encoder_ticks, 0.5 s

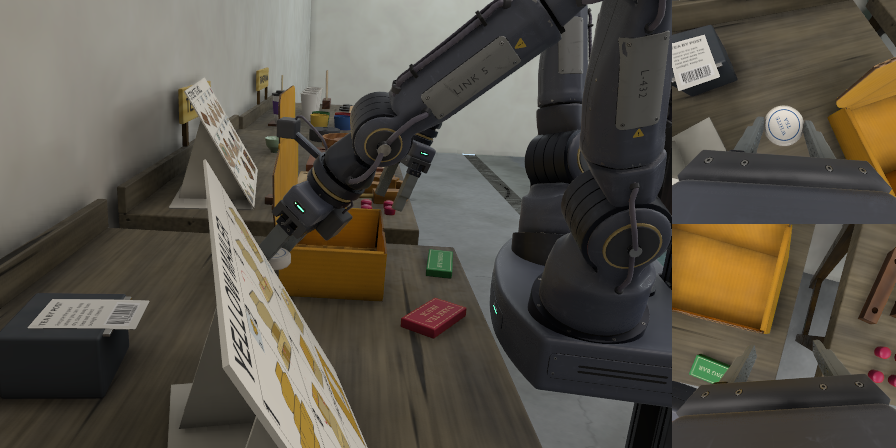R joints -41 8 -29 130 -27 30 3, 380 -160 97, 32 10 -94, 46 -89 6, 81. L joints 11 10 -1 119 1 13 -34, 492 272 119, 60 -15 -79, -25 -97 0, 57. Torso joints 417. Base. Camera 284 1014 394, 16 -94 -29, -98 -18 5
1584,2140,1715,3528,1737,2384,2085,81,2168,2167,2033,3397,2056,2197,1667,57,417,0,0,2048

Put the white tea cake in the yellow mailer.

1584,2141,1715,3528,1737,2383,2085,81,1868,2139,1888,3493,1714,2171,2117,52,417,0,0,2048
